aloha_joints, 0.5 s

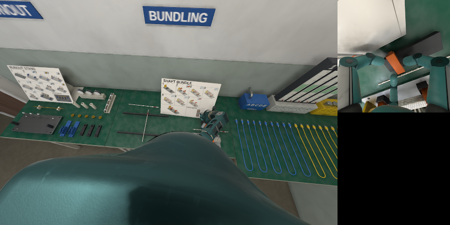R joints 29 26 55 40 -70 99, 510 -166 798, 0 0 -100, -76 -65 0, 46, tips 0 -31 137, 27 16 136, -27 16 137. Torso joints 764. Base. Camera 93 17 1640, 46 13 -88, 27 -96 0
[0.514, 0.449, 0.957, 0.700, -1.225, 1.731, 0.31, 0.000, -0.031, 0.137, 0.027, 0.016, 0.136, -0.027, 0.016, 0.137, 0.764, 0.000, 0.000, 0.000]

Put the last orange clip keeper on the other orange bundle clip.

[0.514, 0.456, 0.924, 0.707, -1.204, 1.712, 0.31, 0.000, -0.031, 0.137, 0.028, 0.016, 0.137, -0.027, 0.016, 0.136, 0.764, 0.000, 0.000, 0.000]
